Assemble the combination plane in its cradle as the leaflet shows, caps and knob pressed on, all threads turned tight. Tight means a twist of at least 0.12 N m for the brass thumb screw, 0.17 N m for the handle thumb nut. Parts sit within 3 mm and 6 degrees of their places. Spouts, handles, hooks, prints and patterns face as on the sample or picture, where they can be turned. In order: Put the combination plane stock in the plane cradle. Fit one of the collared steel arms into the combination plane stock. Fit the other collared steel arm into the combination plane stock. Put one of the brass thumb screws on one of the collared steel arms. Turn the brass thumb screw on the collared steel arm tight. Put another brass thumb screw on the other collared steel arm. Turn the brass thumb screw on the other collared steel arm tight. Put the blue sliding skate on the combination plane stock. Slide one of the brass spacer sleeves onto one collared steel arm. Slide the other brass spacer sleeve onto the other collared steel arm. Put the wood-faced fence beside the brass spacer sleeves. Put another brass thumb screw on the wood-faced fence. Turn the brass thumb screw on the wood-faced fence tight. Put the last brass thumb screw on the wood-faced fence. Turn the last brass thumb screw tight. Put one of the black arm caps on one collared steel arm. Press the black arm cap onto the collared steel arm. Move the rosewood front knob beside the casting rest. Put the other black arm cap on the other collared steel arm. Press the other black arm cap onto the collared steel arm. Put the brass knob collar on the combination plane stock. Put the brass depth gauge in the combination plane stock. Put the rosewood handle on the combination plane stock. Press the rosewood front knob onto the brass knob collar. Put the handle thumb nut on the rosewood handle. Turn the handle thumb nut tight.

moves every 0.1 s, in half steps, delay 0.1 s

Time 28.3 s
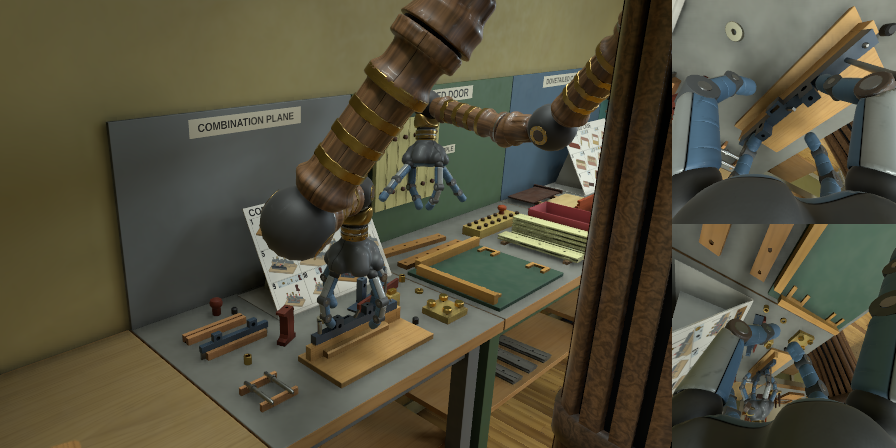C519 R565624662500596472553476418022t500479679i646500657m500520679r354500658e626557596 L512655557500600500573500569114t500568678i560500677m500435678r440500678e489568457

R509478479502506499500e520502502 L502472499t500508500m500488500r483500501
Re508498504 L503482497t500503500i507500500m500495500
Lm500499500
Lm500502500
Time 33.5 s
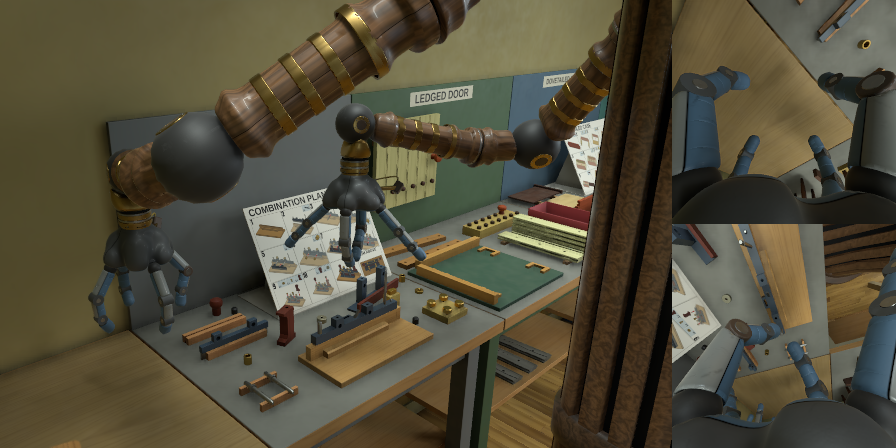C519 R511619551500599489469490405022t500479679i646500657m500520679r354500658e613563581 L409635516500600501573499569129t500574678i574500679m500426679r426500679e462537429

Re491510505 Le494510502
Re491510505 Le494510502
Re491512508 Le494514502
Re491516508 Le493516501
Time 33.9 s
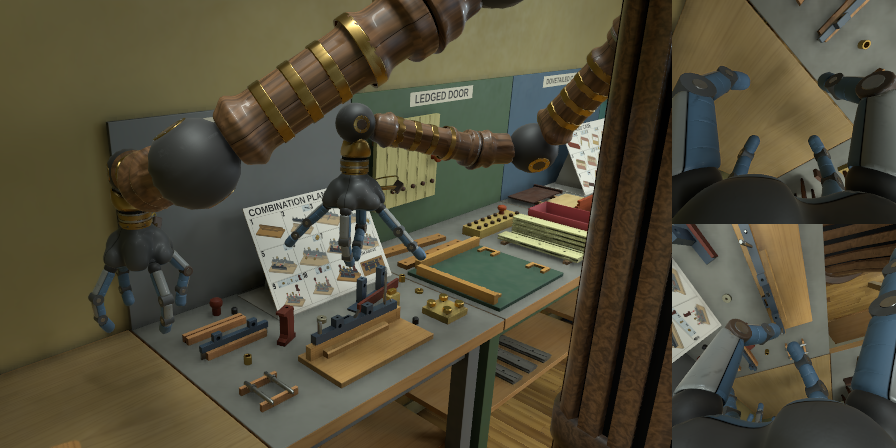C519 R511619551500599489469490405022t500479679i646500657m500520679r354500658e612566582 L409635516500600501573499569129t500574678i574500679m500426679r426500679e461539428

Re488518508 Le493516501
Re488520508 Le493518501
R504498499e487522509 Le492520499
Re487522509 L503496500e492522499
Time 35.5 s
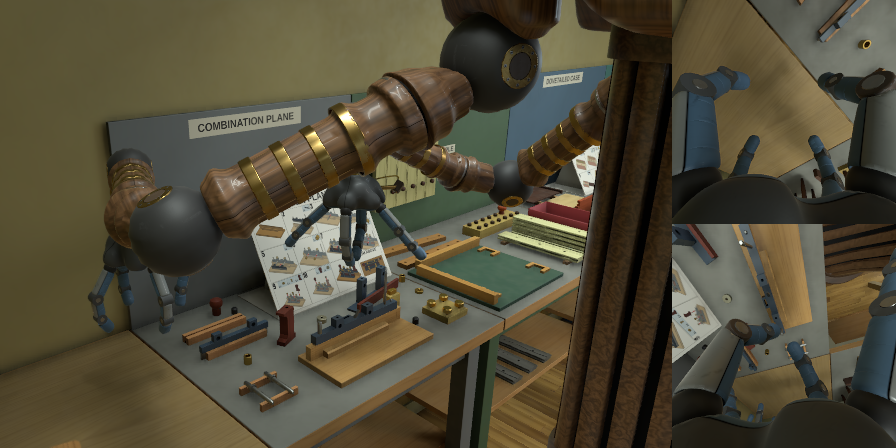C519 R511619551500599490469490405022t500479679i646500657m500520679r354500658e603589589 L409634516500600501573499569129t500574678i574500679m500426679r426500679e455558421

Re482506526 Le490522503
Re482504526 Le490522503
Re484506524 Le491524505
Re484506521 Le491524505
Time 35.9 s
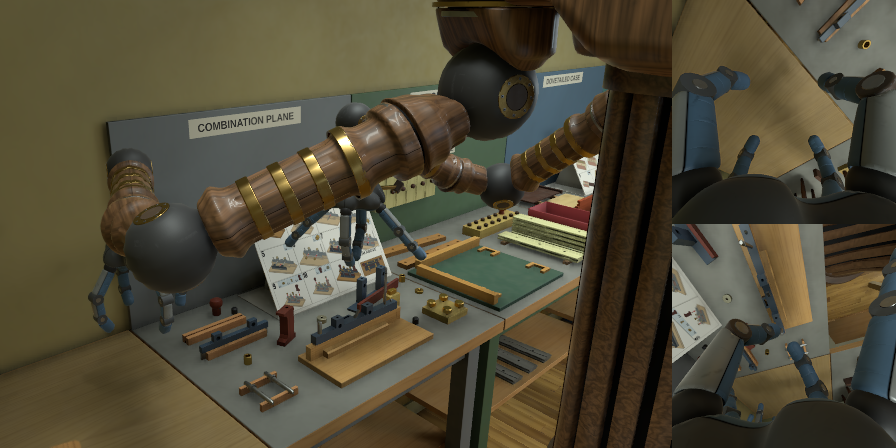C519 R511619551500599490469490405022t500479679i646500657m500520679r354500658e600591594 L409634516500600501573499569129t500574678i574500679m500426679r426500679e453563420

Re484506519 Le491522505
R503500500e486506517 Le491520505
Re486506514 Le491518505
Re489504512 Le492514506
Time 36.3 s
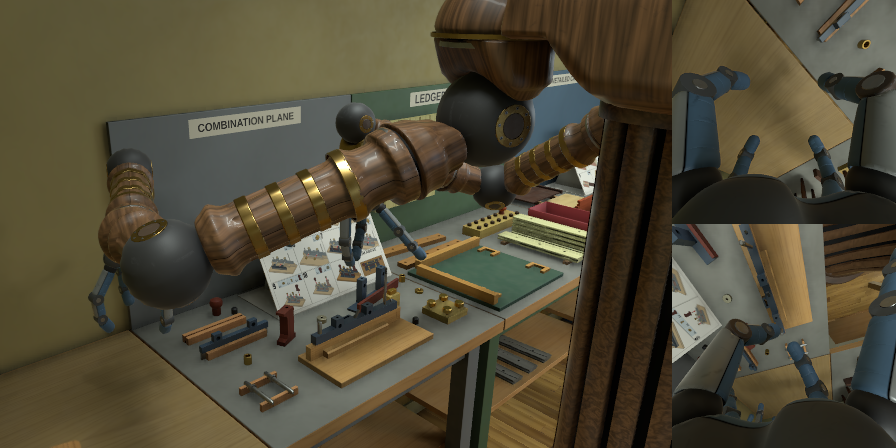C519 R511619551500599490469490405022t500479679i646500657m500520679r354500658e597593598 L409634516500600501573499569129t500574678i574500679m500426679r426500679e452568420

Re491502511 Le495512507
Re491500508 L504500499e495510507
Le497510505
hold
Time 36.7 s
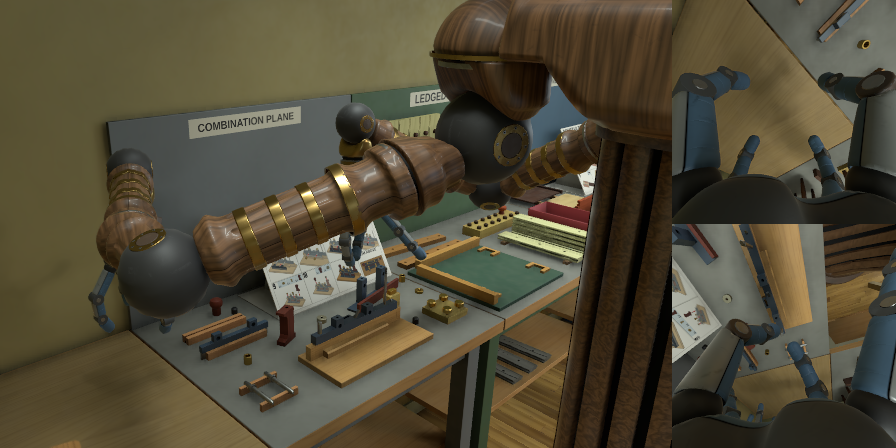C519 R511619551500599490469490405022t500479679i646500657m500520679r354500658e595594601 L409634516500600501573499569129t500574678i574500679m500426679r426500679e451571420

Re495500504 Le498506507
hold
hold
hold
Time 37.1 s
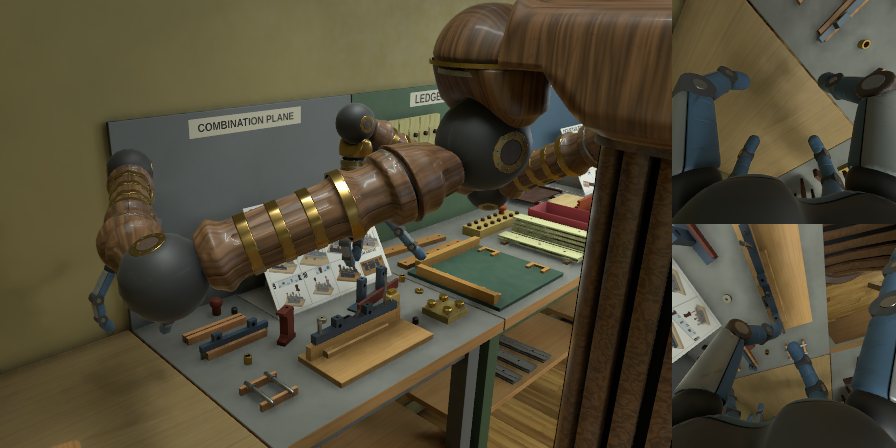C519 R511619551500599490469490405022t500479679i646500657m500520679r354500658e595594602 L409635516500600501573499569129t500574678i574500679m500426679r426500679e451572420

hold
R494510490500504500500e491486505 L496500493
R481522477502508499500e481470508 L487500485
R463536460504512499500e464452507 L475498474
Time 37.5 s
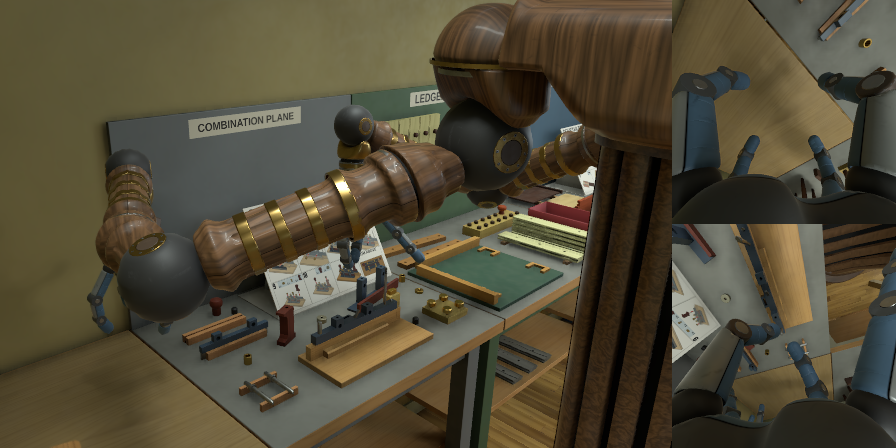C519 R510621550500599490467490406022t500479679i646500657m500520679r354500658e594593602 L408635515500600500573499569129t500574678i574500679m500426679r426500679e451572419

R451548445504516499500e452438502 L466498466
R444554437503518500500e441440490 L473500471
R441556437503518500500e440470467 L483500480498500501500
R440558436503520500500e439500444 L495498491
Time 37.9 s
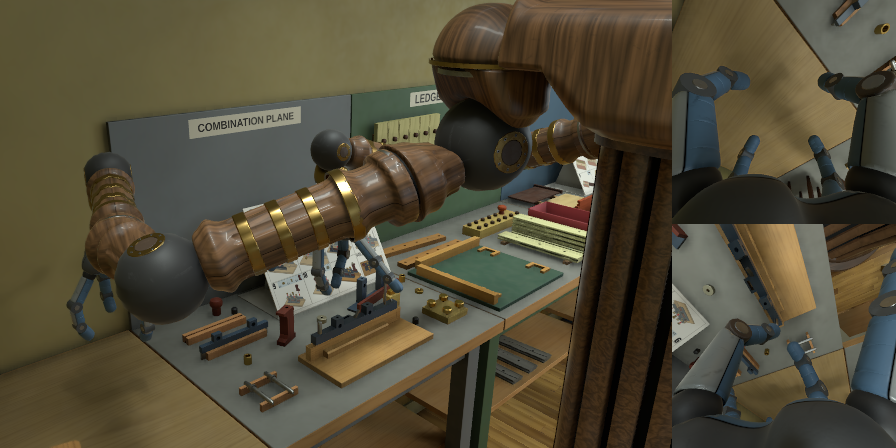C519 R498632538501600493456494411022t500479679i646500657m500520679r354500658e584581602 L402635509501600501573499569129t500574678i574500679m500426679r426500679e451571417

R440558436504520502500e441510434 L502496499
R440560436503520503500e445514429
R441560434503520503500
R441558434504518502500
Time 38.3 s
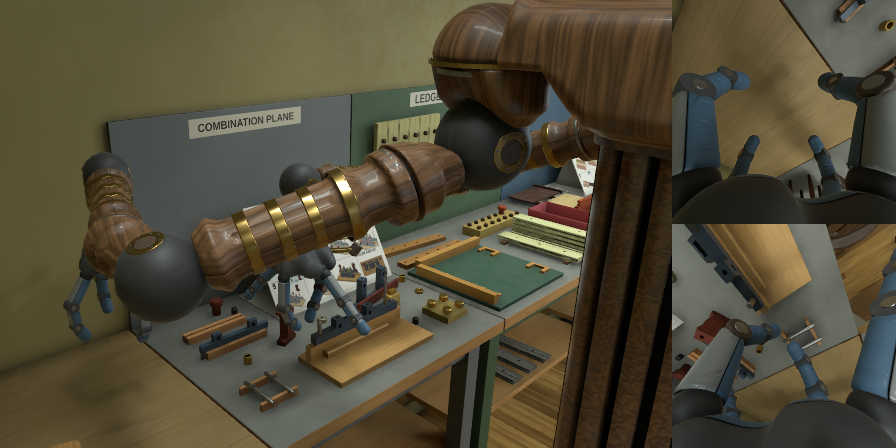C519 R484645524501600496442497418022t500479679i646500657m500520679r354500658e571582588 L401635508500600500573500569129t500574678i574500679m500426679r426500679e451570417

R440558433504518502500
R440558433505520503500
R444558437505520503500 L503498500
R459558451503514503500
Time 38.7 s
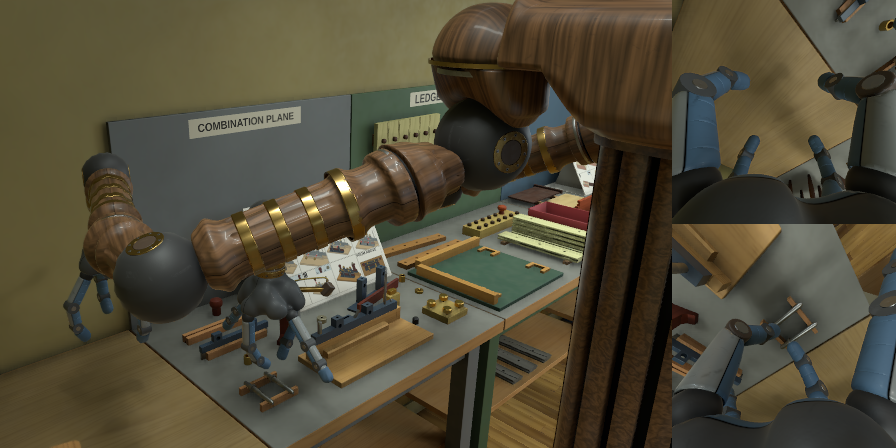C519 R471657512501600499432500426022t500479679i646500657m500520679r354500658e559584569 L401635508500600500573500569129t500574678i574500679m500426679r426500679e451570417

R474554470501508504500
R488544486
R500532494500502503500
R504516499
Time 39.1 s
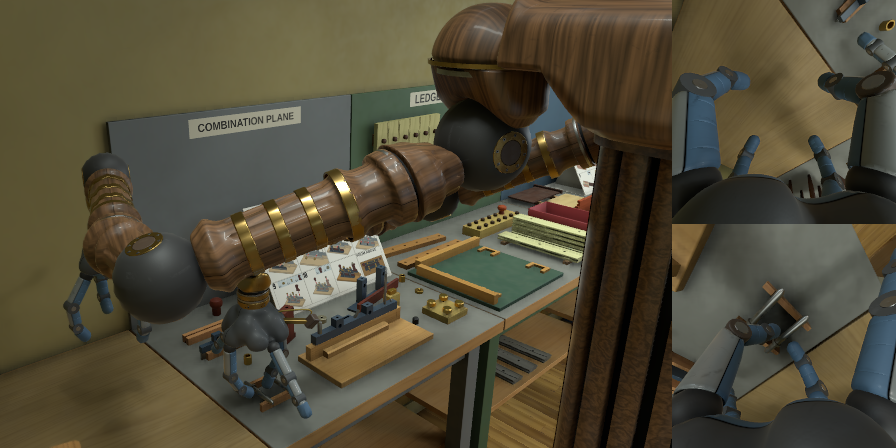C519 R464670504501600500427501432022t500479679i646500657m500520679r354500658e555586556 L401635508500600500573500569129t500574678i574500679m500426679r426500679e451570417

hold
R503498500
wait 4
Lt500502501i504500500m500498500r496500501
Lt500511503i517500500m500490502r484500501
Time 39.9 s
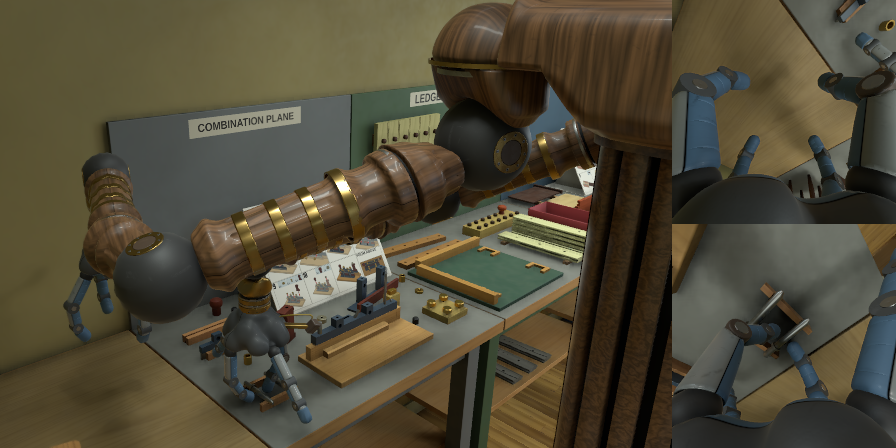C519 R464671504500600500427500432022t500479679i646500657m500520679r354500658e555587555 L401635508500600500573500569129t500574678i574500679m500426679r426500679e451570417

Lt500519503i543500496m500477502r457500496
Lt500530500i551500490m500470500r447500488
Lt500523498i543500485m500475498r453500482
Lt500515498i525500487r475500487
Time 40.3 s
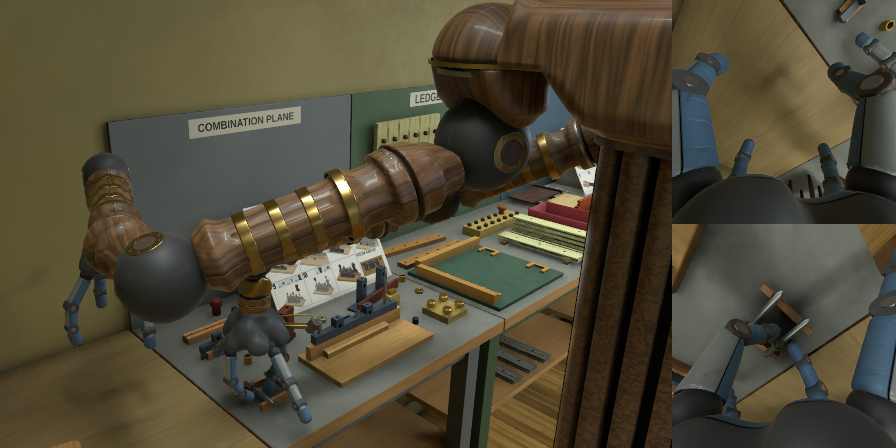C519 R464671504500600500427500432022t500479679i646500657m500520679r354500658e555587555 L401635508500600500573500569171t500595681i613500677m500404681r386500676e451570417

Lt500507498i515500490r486500491
Lt500503499i510500493r491500493
Lt500500499i508500494r493500494
Rt500506500m500495500 Lt500499500i506500495r497500497
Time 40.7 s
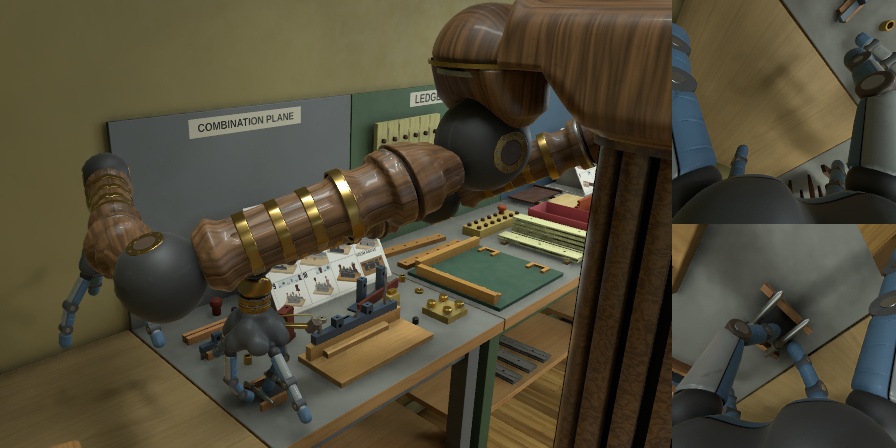C519 R464671504500600500427500432022t500479679i646500657m500520679r354500658e555587555 L401635508500600500573500569196t500611679i640500662m500391679r357500660e451570417

R503500500 Lr495500496
Rt500506500m500495500
Rt500506500m500495500 Lr497500497
Rt500506500m500495500
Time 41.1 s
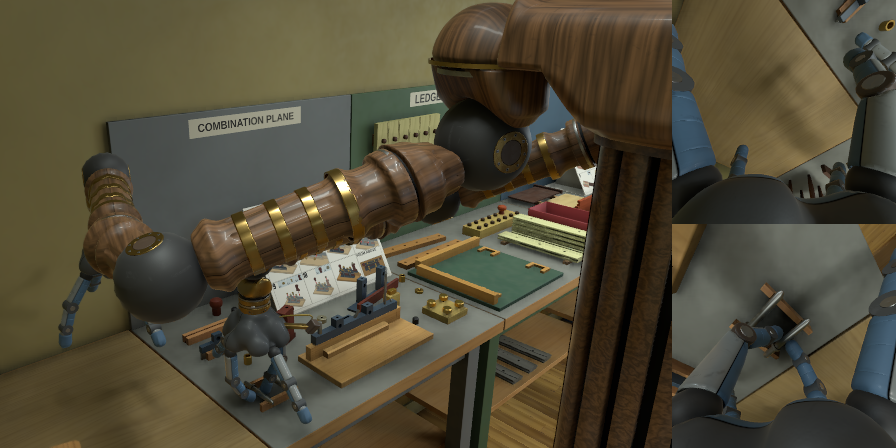C519 R464671504500600500427500432012t500485679i646500657m500516679r354500658e555587555 L401635508500600500573500569196t500610679i646500657m500391679r354500658e451570417

Rt500502500m500495500
Rt500503499m500498499
Rt500510494i498500502m500487492r503500503
R502492499t500518489i494500505m500477484r508500506
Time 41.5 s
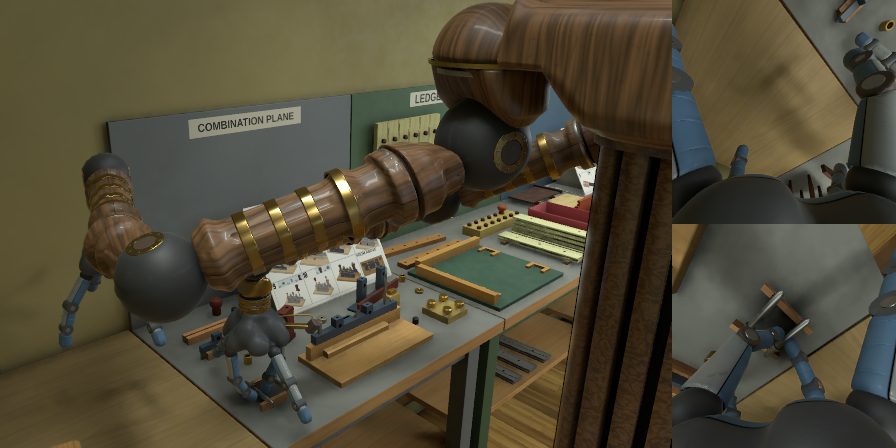C519 R464671504500600500427500432007t500487680i646500657m500514680r354500658e555587555 L401635508500600500573500569196t500610679i646500657m500391679r354500657e451570417

R503478500t500522485i490500508m500471479
R504454499t500520486m500472480r508500506
R504426499t500520487i492500506r508500506
R512412505i492500506r508500505
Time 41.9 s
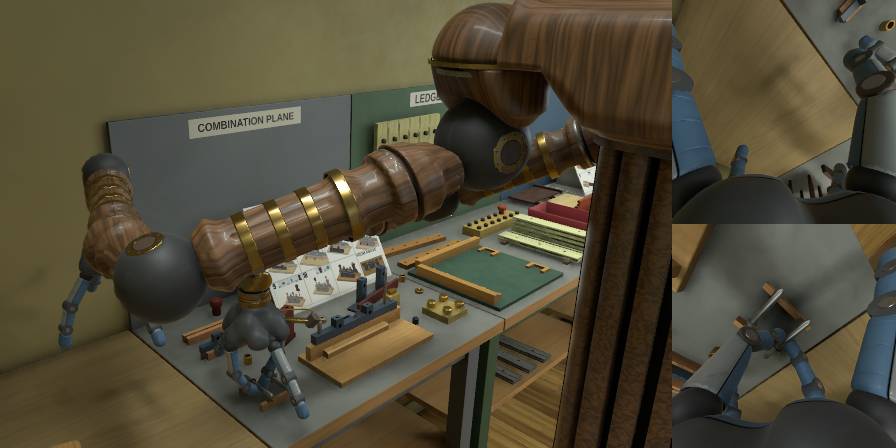C519 R464666504500600500427500432003t500490678i638500665m500512678r363500664e555586557 L401635508500600500573500569196t500610679i646500657m500391679r354500657e451570417

R526414515i492500505r508500505
R547432531i492500505r508500505e515486555
R571460547i493500504r508500505e535504572
R588482557i492500504r509500505e552522577
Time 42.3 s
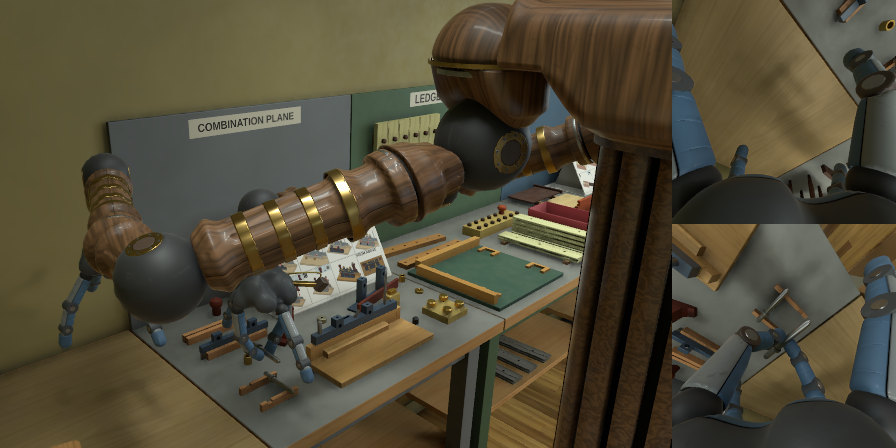C519 R468650507499600500427500432003t500490679i629500670m500512678r371500670e557582566 L401635508500600500573500569196t500610679i646500657m500391679r354500657e451570417

R592494558r509500504e561530572
R592500558i494500503r507500503e564530566
R590502557i494500503e567528561
R590502557e571526558
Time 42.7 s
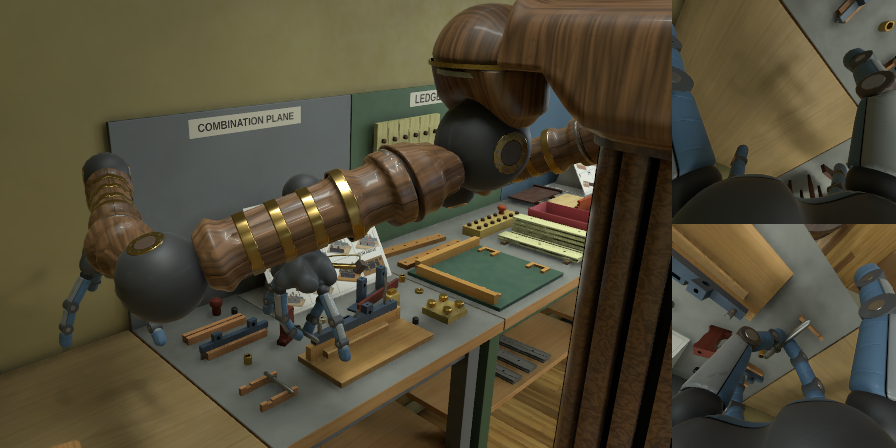C519 R488646521499600500427499432003t500490679i620500675m500512678r383500676e571588584 L401635508500600500573500569196t500610679i646500657m500391679r354500657e451570417

R592500558e570504567
R592500558e568486574
R592500558e573492564
R592502558e577486563
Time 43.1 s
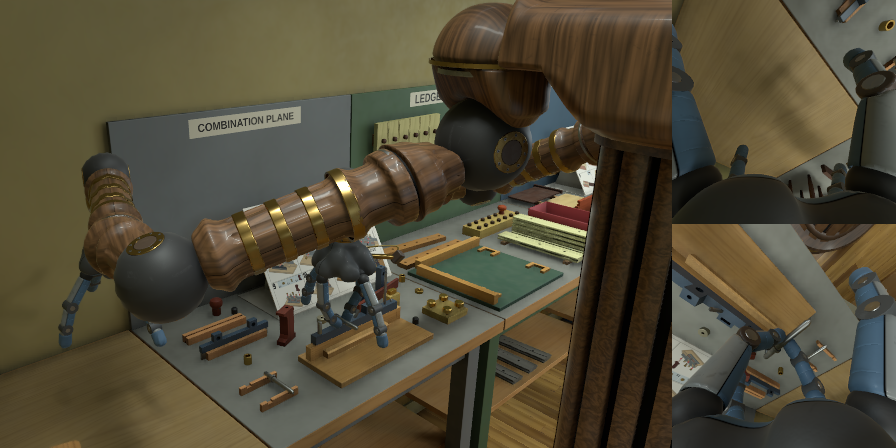C519 R508646533498600500427499432003t500490679i616500677m500512678r384500676e588590600 L401635508500600500573500569196t500610679i646500657m500391679r354500657e451570417

R592502558e577470566
R586510555e579484553
R576524549e577506535
R551538535
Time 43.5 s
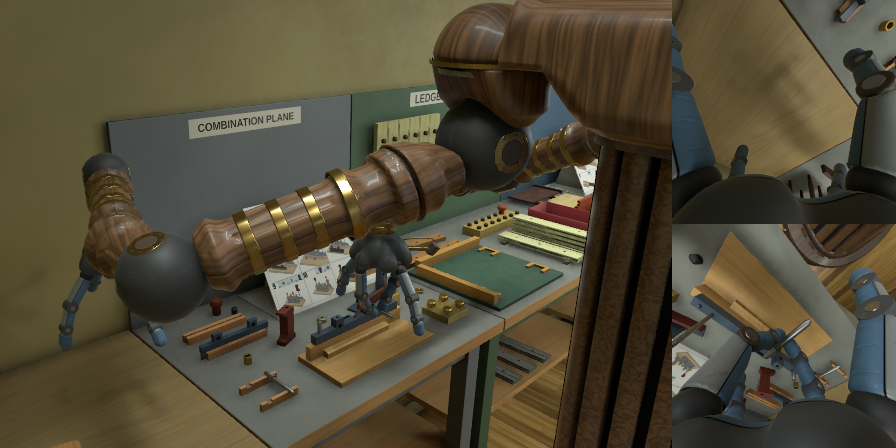C519 R525647545499600500427499432003t500490679i616500677m500512678r384500676e607587613 L401635508500600500573500569196t500610679i646500657m500391679r354500657e451570417

R521550519
R500544513
R490524513
R489506512
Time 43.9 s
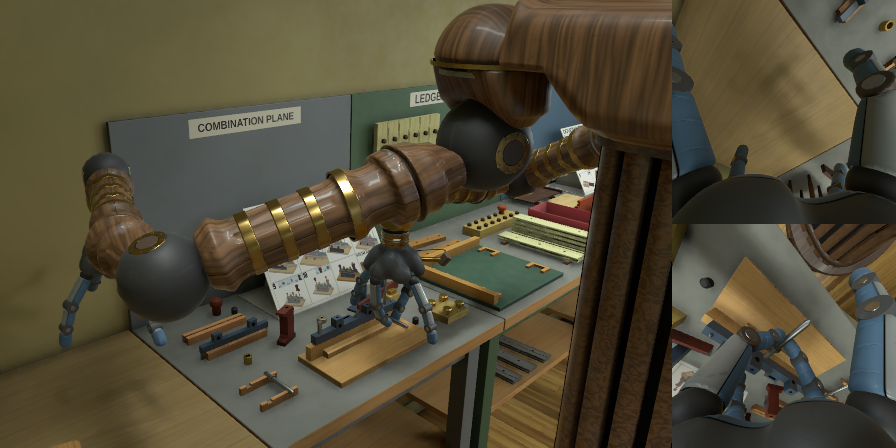C519 R533657552500600500427500432003t500490679i616500677m500512678r384500676e616591615 L401635508500600500573500569196t500610679i646500657m500391679r354500657e451571417

hold
hold
hold
hold
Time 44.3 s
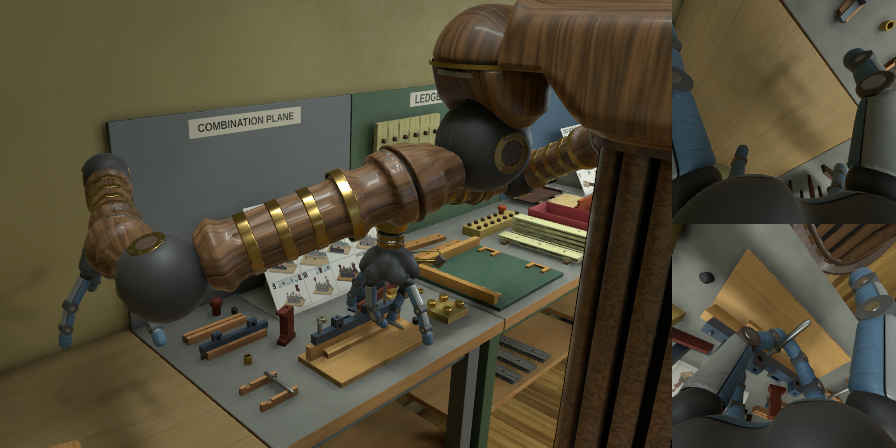C519 R531658553500600500427500432003t500490679i616500677m500512678r384500676e615591615 L401635508500600500573500569196t500610679i646500657m500391679r354500657e451571417

R503498500
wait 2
R501500504 Lt500494500m500505500
R499500508499498498500 Lt500488500m500511500
R498500510 Lt500488500m500511500
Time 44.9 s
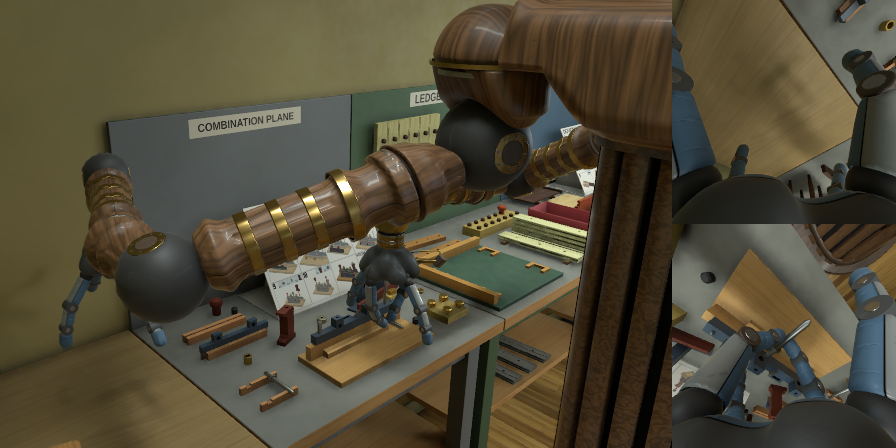C519 R531658554500600500427500432003t500490679i616500677m500512678r384500676e615591615 L401635508500600500573500569193t500606679i646500657m500394679r354500657e451571417

R496498508 Lt500491500m500511500
R495498510 Lt500494500m500511500
R493498511 Lt500495500m500511500
R487498516 Lt500495500m500511500
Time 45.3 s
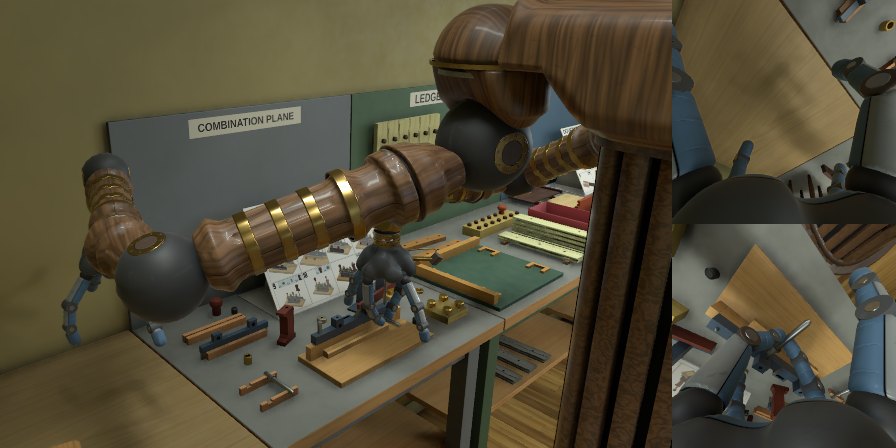C519 R529658556501600500427500431003t500490679i616500677m500512678r384500676e615590615 L401635508500600500573500569165t500593679i646500657m500409679r354500657e451570417

R481498521 Lt500493500m500511500
R486498517 Lt500493500m500511500
R493498511 Lt500492500m500511500
R498498504 Lt500492500m500511500
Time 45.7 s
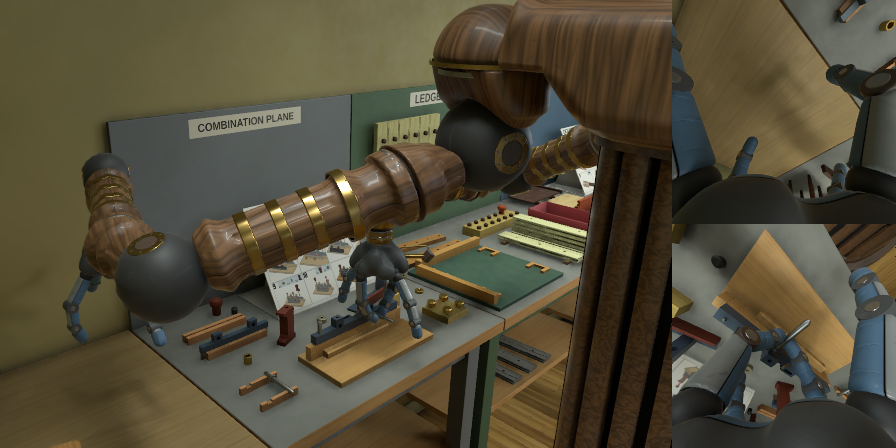C519 R526658560501600500427501431003t500490679i616500677m500512678r384500676e614589615 L401635508500600500573500569144t500585679i646500657m500422679r354500657e451571417

Lt500492500m500511500
Lt500492500m500512500
Lt500492500m500512500
Lt500492500m500512500
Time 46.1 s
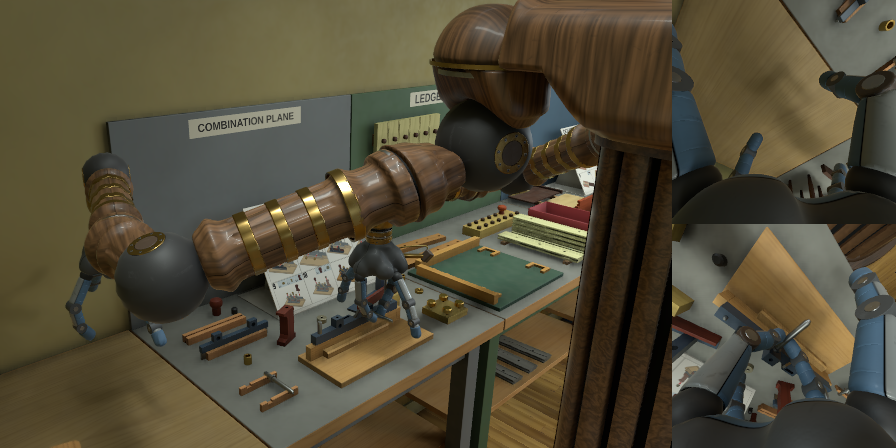C519 R526658561501600500427500431003t500490679i616500677m500512678r384500676e614589615 L401635508500600500573500569120t500575679i646500657m500436679r354500657e451570417

Lt500490500m500512500
Lt500488500m500513500
Rt500514492m499479487 Lt500488500m500513500
Rt500504498m500494497 Lt500488500m500513500
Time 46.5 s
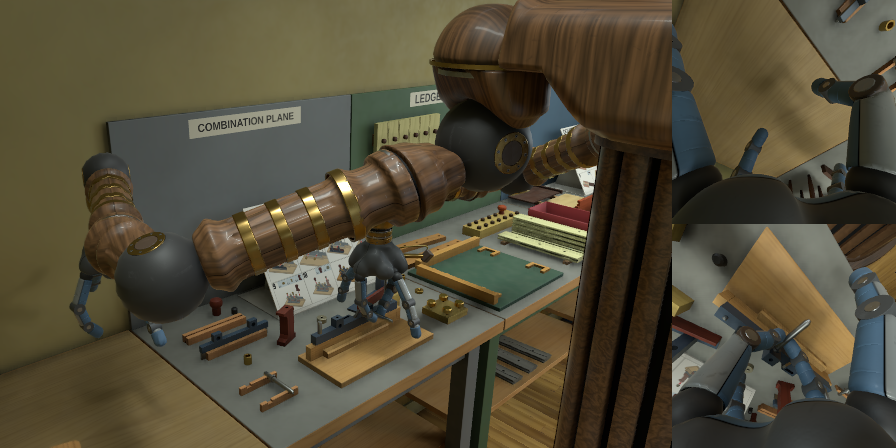C519 R526658561501600500427500431003t500490679i616500677m500512678r384500676e614589615 L401635508500600500573500569096t500564679i646500657m500448679r354500657e451570417

Rt500499500m500501500 Lt500488500m500513500
Rm500501500 Lt500487500m500513500
Rt500499499m500501499 Lt500487500m500514500
Rt500498499m500502499 Lt500487500m500514499
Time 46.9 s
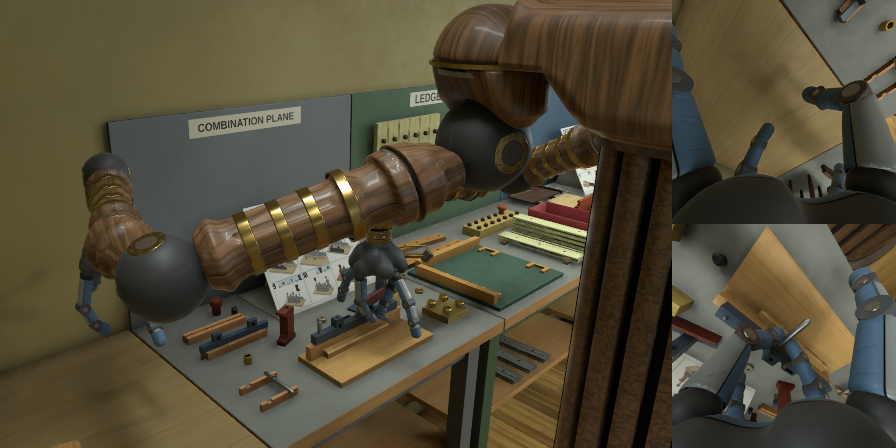C519 R525658561501600500427500431008t500487679i616500677m500514679r384500676e614589615 L401635508500600500573500569061t500546679i646500657m500466680r354500657e451570417

Rt500493499i507500497m500506499r493500497 Lt500487500m500507499
Rt500492500i517500491m500508500r484500492 Lt500487500m500507499
Ri521500487m500505500r483500490 Lt500487500
Rt500498501i519500487m500502501r484500489 Lt500496498i499500501m500506497r501500501
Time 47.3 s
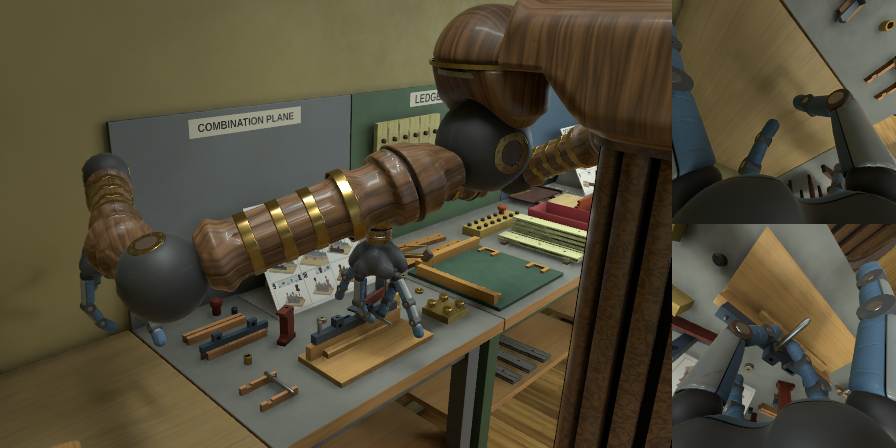C519 R525658561501600500427500431021t500480678i627500672m500520678r374500672e614589615 L401635508500600500573500569033t500529679i646500657m500477679r354500657e451571417

Ri513500490r485500489 Lt500486492i494500505m500523488r506500505
Ri509500493r488500491 Lt500496500i500500501m500500501r500500501
Ri505500495r493500495 Lt500491497i498500502m500509495r502500502
Ri503500497r497500497 Lt500484491i494500505m500519486r506500505
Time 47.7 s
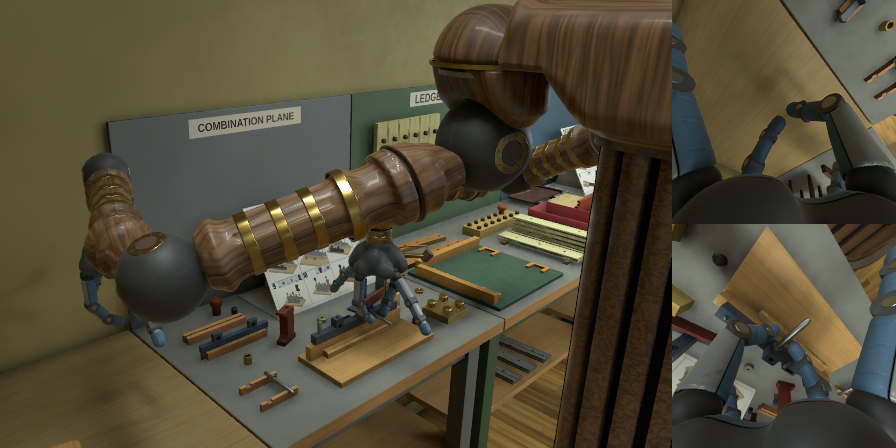C519 R525658561501600500427500431022t500479679i643500661m500521679r358500660e614589615 L401635508500600500573500569009t500518675i643500660m500490673r357500660e451571417

Lt500502503i502500498m500492504r498500498
R503496500r499500499 L507498499t500508506
R503482500i503500497e495488504 L518498500m500484509
R506468500i503500497e496480508 L537496500501500502500
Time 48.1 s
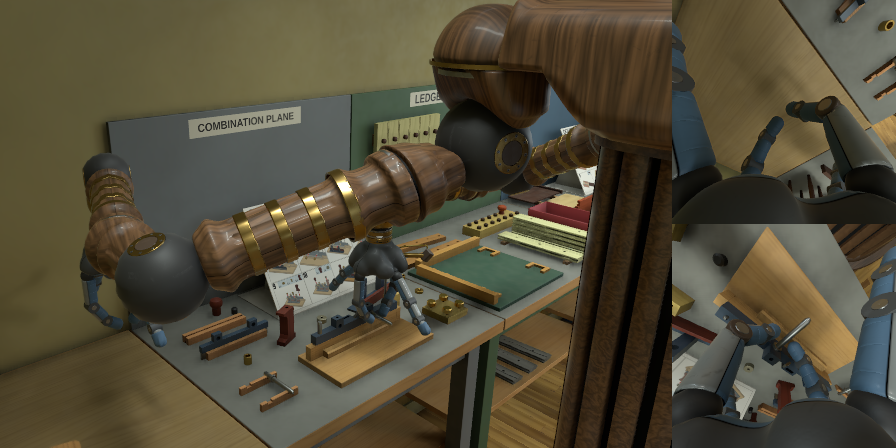C519 R526658561501600500427500431022t500479679i641500662m500521679r354500657e614589615 L402635508500600500573500569017t500519678i645500658m500483677r355500658e451571416

R512462505i503500497 L564496501503500503500
R527464516i503500497 L585498501
R554478536i507500494 L595498501503500503500e518520474
R576492549i507500494 L602498503e517520477
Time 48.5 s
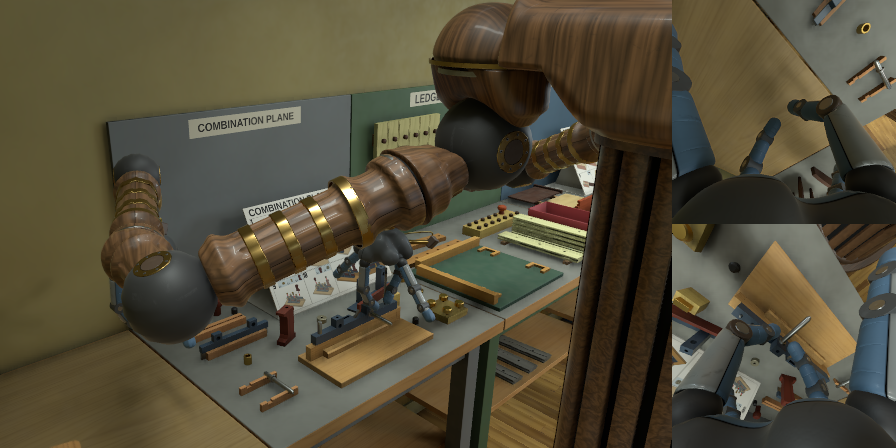C519 R529650563501600500427500431022t500479679i639500664m500521679r354500657e616585618 L416635509498600502573500569022t500521679i646500657m500479679r354500657e455574411

R586496555i508500493 L602496503503500500500e519524482
R589494558i503500497 L600498504503500500500e518524484
R589496558500500500500 L596500502503502500500e517524489
R587496560 L587498500e512520495
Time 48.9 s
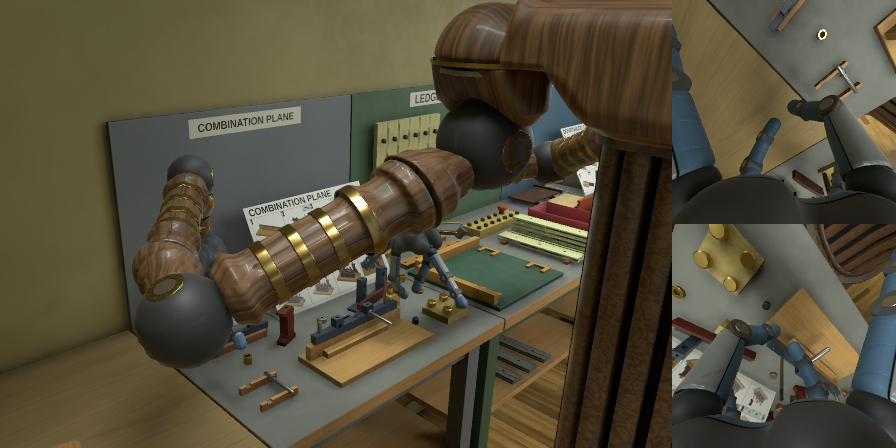C519 R548649576500600500427500431022t500479679i646500658m500521679r354500657e638584624 L438635510496600504573500569022t500521679i646500657m500479679r354500657e459579405

R586496558 L565498500500500500500e507514499
R579496553 L540500500
R559498539 L518500500
R536498524 L507498499
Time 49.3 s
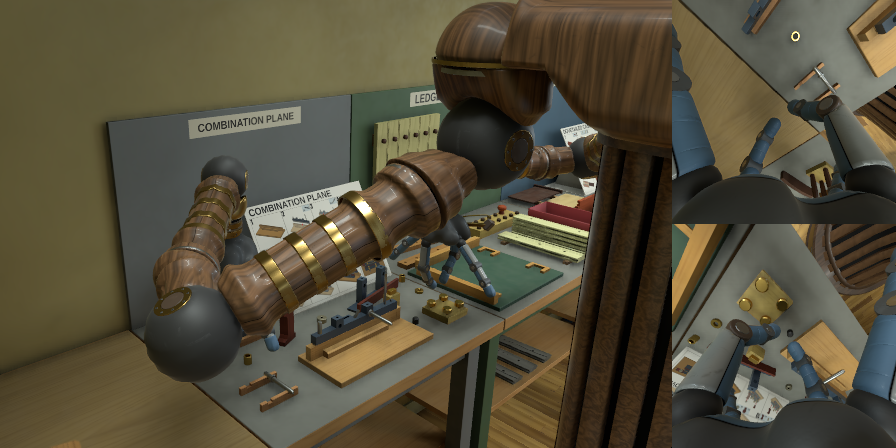C519 R566649588499600500427499431022t500479679i646500657m500521679r354500657e662581625 L450635509495600505573500568022t500521679i646500657m500479679r354500657e462582404

R518498511
hold
hold
hold
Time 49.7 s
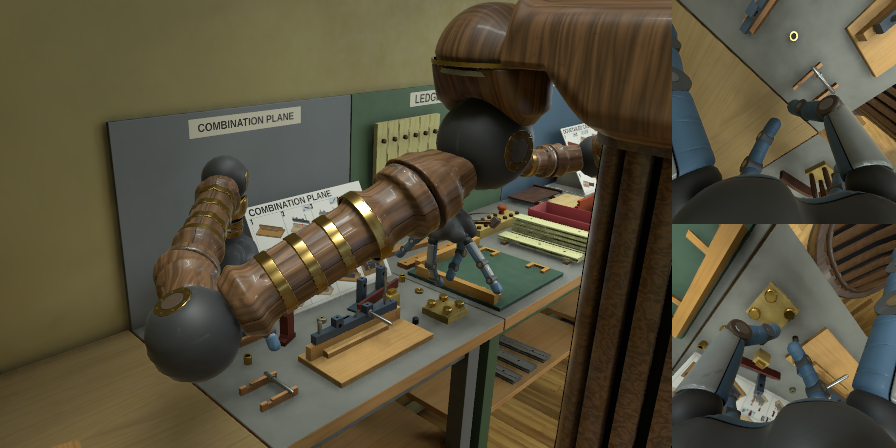C519 R569649590500600500427500431022t500479679i646500657m500521679r354500657e668580625 L450635509496600504573500568022t500521679i646500657m500479679r354500657e462583404

hold
L501498502
R501500502 B499500500
R498500504 L500498503 B497500500
R495498504 L497498505 B496499500
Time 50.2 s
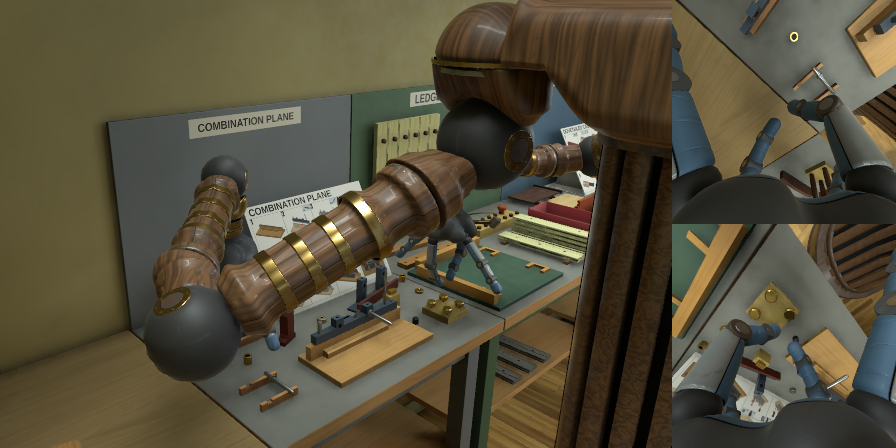C519 R569649591500600500427500431022t500479679i646500657m500521679r354500657e667580625 L450635510496600504573500568022t500521679i646500657m500479679r354500657e462583404

R497498505 L495498507 B495499500
R495500510 L495498510 B493499500
R492500512 L493498511 B492499500
R489498512 L492498512 B491499500
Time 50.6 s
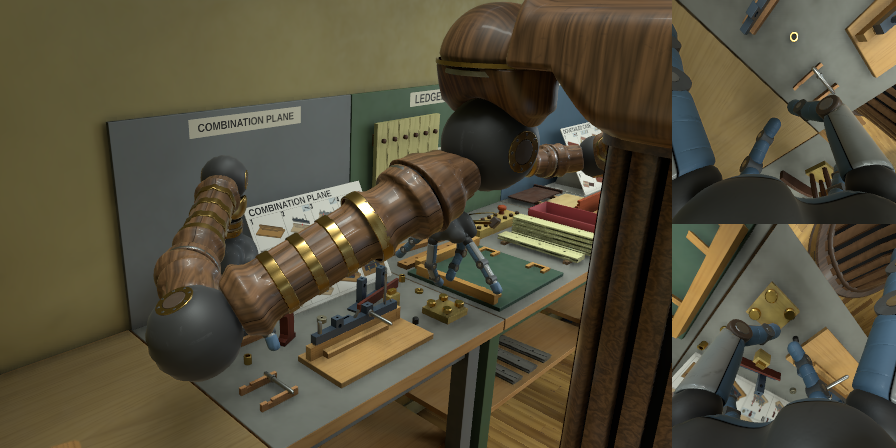C519 R569649591500600500427500431022t500479679i646500657m500521679r354500657e668580623 L450635510496600504573500568022t500521679i646500657m500479679r354500657e463583404

R488498513 L489496515501500502500 B490499500
R487498516 L486498514 B489499500
R489498518 L487498516 B488499500
R486500517e487490506 L487498519e485492523 B487499500
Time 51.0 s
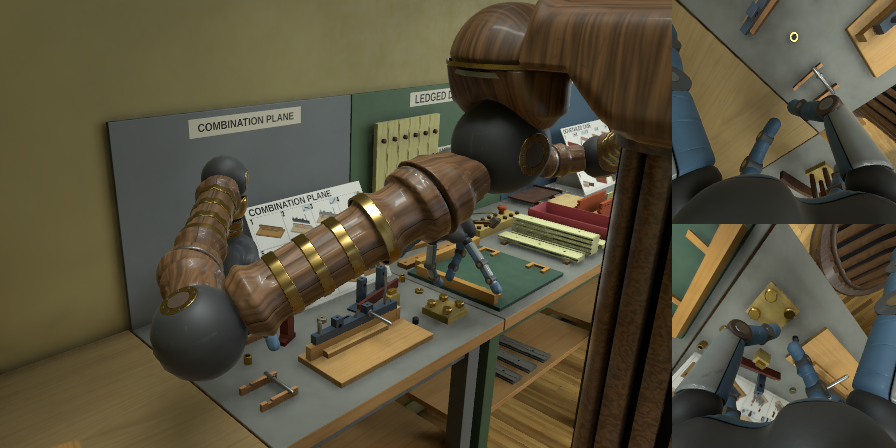C519 R569649591500600500427500431022t500479679i646500657m500521679r354500657e669579621 L450635510496600505573500568022t500521679i646500657m500479679r354500657e464582404

R484500519 L484498519e485490523 B487498500
R484498519 L483496520e487494524 B486498500
R483498523 L484498521e488496526 B485498500
R483498523 L484498521e488496526 B485498500
